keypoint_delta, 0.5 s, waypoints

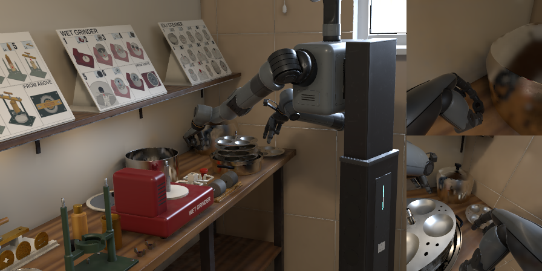R 258 542 2278, -33 94 -3, 3 4 100, 42, tips 17 3 124, 27 88 125, 6 35 76, -13 40 67. L -48 621 2481, 26 93 25, 82 -8 -56, 9, tips 17 -29 123, 25 -65 125, 6 -44 68, -13 -41 60. Base. Camera 1473, -1 22 97, 100 4 0

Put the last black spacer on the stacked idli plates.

R500499499500501506500501497t500500500i500500500m500500500r500500500 L508470493495501504509500495t500497499i500504499m500500500r500500500 B500500500
